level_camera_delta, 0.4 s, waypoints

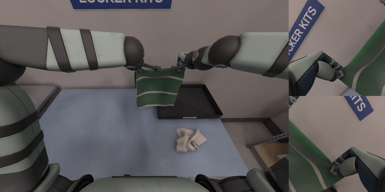R 173 286 427, 0 94 34, -1 -34 94, 2, tips 12 27 105, 14 41 105, 3 41 106, -10 38 102. L -23 288 430, 0 94 34, 1 34 -94, 2, tips 12 -26 105, 16 -40 105, 3 -40 106, -11 -39 103. Base. Head 0 50. Camera 1467, 0 77 64, 100 0 0

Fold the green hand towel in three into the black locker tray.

R497500500500500500498t502517494i502489496m501495498r500501500 L497500501500500500498t502482494i500510496m501506497r500500500 B492463500
